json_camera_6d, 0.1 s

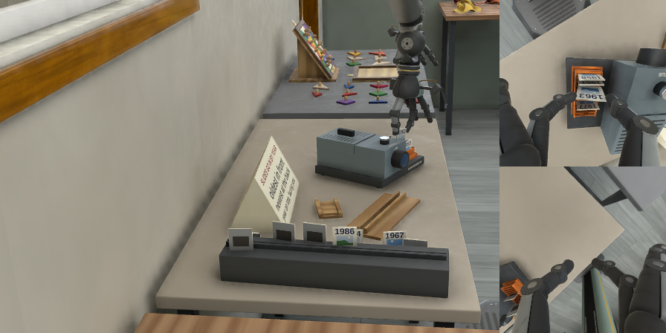R 514 -310 2286, 5 94 34, 83 -23 51, 27, tips 0 -23 145, 23 99 132, 0 21 147, -23 103 129. L 433 -110 1978, -2 97 24, -67 16 -72, 44, tips 0 45 145, 23 -103 128, 0 -17 146, -23 -103 128. Base. Camera 702, -6 -94 -34
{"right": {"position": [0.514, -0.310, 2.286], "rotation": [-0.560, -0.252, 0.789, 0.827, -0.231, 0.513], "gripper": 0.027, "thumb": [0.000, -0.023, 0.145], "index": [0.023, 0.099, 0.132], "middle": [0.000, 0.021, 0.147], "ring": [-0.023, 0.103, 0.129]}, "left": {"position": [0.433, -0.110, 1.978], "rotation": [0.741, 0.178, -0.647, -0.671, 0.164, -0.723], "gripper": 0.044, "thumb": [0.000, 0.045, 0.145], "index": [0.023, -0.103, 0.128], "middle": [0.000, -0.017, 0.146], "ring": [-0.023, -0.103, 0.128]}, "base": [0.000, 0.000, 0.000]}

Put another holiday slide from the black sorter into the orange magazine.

{"right": {"position": [0.514, -0.310, 2.287], "rotation": [-0.560, -0.253, 0.789, 0.827, -0.230, 0.513], "gripper": 0.027, "thumb": [0.000, -0.023, 0.145], "index": [0.023, 0.102, 0.130], "middle": [0.000, 0.021, 0.147], "ring": [-0.023, 0.103, 0.129]}, "left": {"position": [0.434, -0.104, 1.980], "rotation": [0.741, 0.178, -0.647, -0.671, 0.160, -0.724], "gripper": 0.029, "thumb": [0.000, 0.039, 0.145], "index": [0.023, -0.104, 0.128], "middle": [0.000, -0.010, 0.144], "ring": [-0.023, -0.104, 0.128]}, "base": [0.000, 0.000, 0.000]}
